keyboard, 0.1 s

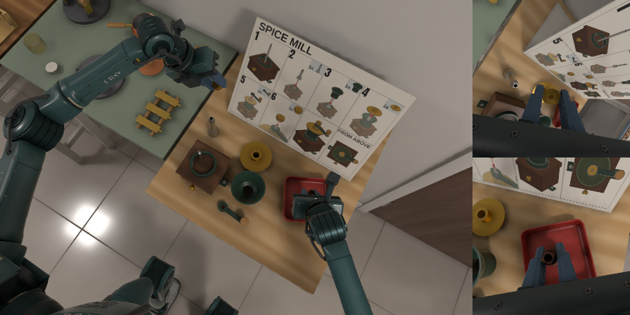R 189 852 185, 4 85 52, 100 0 -7, 17. L -51 706 428, 50 86 4, 86 -50 -10, 25. Base. Camera 927, 0 95 32, 100 0 0

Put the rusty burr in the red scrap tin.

R> f3 z23 L> x9
